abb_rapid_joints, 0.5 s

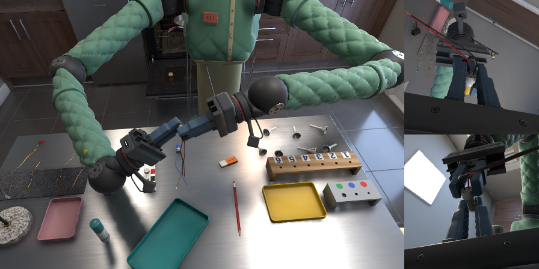R joints 76 36 -77 75 15 81 7, 858 -87 280, -42 78 46, -38 31 -87, 11. L joints 82 36 -75 99 98 -28 90, 881 -66 276, 36 -89 -27, 32 -16 93, 16. Torso joints 599. Camera 1285 11 708, -68 -6 -73, -7 100 -2
T_ROB_R: MoveAbsJ [75.8,35.8,-77.3,75.3,14.9,80.8,6.8], vmax, fine, tool0;
T_ROB_R: g_MoveTo 10.7;
T_ROB_L: MoveAbsJ [82.1,36.1,-74.5,99.0,97.9,-27.9,90.1], vmax, fine, tool0;
T_ROB_L: g_MoveTo 15.9;
Set_torso [599.1];

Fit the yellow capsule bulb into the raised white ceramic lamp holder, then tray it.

T_ROB_R: MoveAbsJ [75.5,36.9,-77.1,77.0,14.9,79.6,6.6], vmax, fine, tool0;
T_ROB_R: g_MoveTo 0.2;
T_ROB_L: MoveAbsJ [81.8,36.0,-74.1,99.1,98.7,-28.2,89.2], vmax, fine, tool0;
T_ROB_L: g_MoveTo 0.0;
